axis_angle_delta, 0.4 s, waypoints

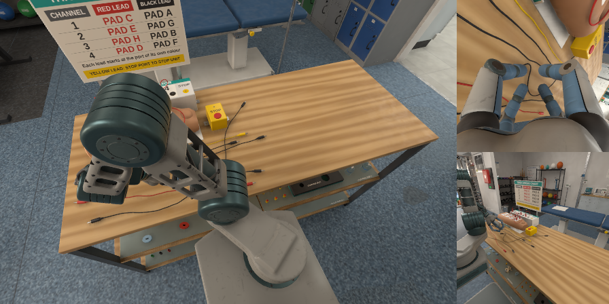R 424 196 887, 41 -50 -76, -20 -87 46, 35, tips 0 -27 157, 27 0 158, 0 27 157, -27 0 158. Base. Head -18 56. Camera 8 141 1526, 53 -17 -83, -31 -95 0

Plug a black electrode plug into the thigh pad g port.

position: 0.0 0.0 0.4; gripper: 3.6; thumb: 0.0 -0.1 0.1; index: 0.0 0.0 0.0; middle: 0.0 0.0 0.0; ring: -0.1 0.0 0.0
base: 0.0 0.0 0.0
head: 0.1 0.0
